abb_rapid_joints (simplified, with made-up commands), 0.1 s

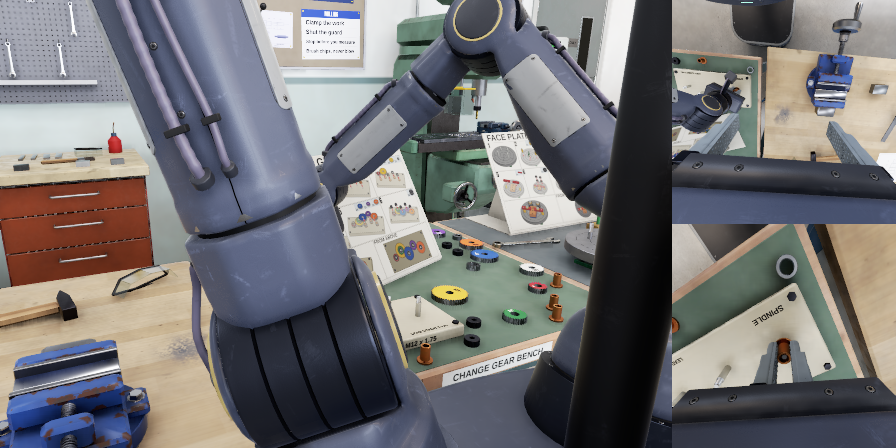R joints -27 54 0 93 -25 45 71, 460 9 53, 1 0 -100, 41 91 0, 15. L joints -21 9 1 78 -19 100 20, 402 194 417, 0 0 -100, 0 100 0, 110. Torso joints 578. Base. Camera -228 328 449, 86 -43 -29, -45 -90 1
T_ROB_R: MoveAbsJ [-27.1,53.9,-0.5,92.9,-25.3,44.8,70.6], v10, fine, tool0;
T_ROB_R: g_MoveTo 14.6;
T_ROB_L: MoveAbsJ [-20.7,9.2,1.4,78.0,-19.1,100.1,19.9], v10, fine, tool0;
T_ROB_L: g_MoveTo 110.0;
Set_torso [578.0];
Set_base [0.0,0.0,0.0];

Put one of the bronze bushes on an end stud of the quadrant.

T_ROB_R: MoveAbsJ [-27.0,55.0,-0.9,93.1,-25.6,43.5,70.9], v60, fine, tool0;
T_ROB_R: g_MoveTo 0.0;
